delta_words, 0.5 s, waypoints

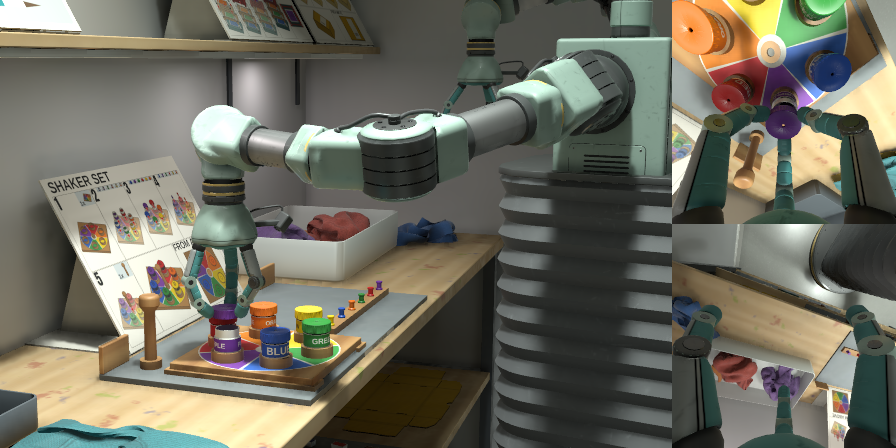R 302 141 2091, 0 100 0, -50 0 -87, 142, tips 0 -82 147, 71 41 147, -71 41 147. L -156 345 1364, 0 100 0, 83 0 -55, 36, tips 0 25 146, 23 -13 146, -23 -13 146. Base. Camera 447, 0 16 99, 100 0 0

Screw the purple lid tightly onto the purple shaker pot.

R right 0 tipaway 0 L down 7 near 2 ccw 6 close 15t500490496i486507494m515507494 B500500500
